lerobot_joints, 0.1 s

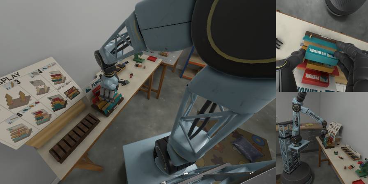R joints -3 0 25 123 3 52 -122, 481 236 1007, 6 8 -99, -85 52 -1, 83, tips 0 -59 176, 30 48 178, 0 47 178, -30 56 178. Torso joints 358. Base. Camera 16 183 1508, 65 -18 -74, -27 -96 0
{"j1.pos": -2.8, "j2.pos": 0.4, "j3.pos": 25.3, "j4.pos": 122.6, "j5.pos": 2.7, "j6.pos": 51.7, "j7.pos": -121.9, "grip.pos": 54, "thumb_x.pos": 0.0, "thumb_y.pos": -58.9, "thumb_z.pos": 176.1, "index_x.pos": 30.3, "index_y.pos": 48.0, "index_z.pos": 178.0, "middle_x.pos": 0.0, "middle_y.pos": 47.1, "middle_z.pos": 178.2, "ring_x.pos": -30.3, "ring_y.pos": 56.2, "ring_z.pos": 178.4, "t1.pos": 357.7, "forward.pos": 0.0, "left.pos": 0.0, "turn_left.pos": 0.0}

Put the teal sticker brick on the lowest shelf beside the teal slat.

{"j1.pos": -3.5, "j2.pos": 1.6, "j3.pos": 25.9, "j4.pos": 122.8, "j5.pos": 2.5, "j6.pos": 50.5, "j7.pos": -120.8, "grip.pos": 44, "thumb_x.pos": 0.0, "thumb_y.pos": -53.9, "thumb_z.pos": 176.1, "index_x.pos": 30.3, "index_y.pos": 47.6, "index_z.pos": 178.0, "middle_x.pos": 0.0, "middle_y.pos": 46.1, "middle_z.pos": 178.2, "ring_x.pos": -30.3, "ring_y.pos": 49.2, "ring_z.pos": 178.4, "t1.pos": 357.7, "forward.pos": -0.1, "left.pos": 0.0, "turn_left.pos": 0.0}
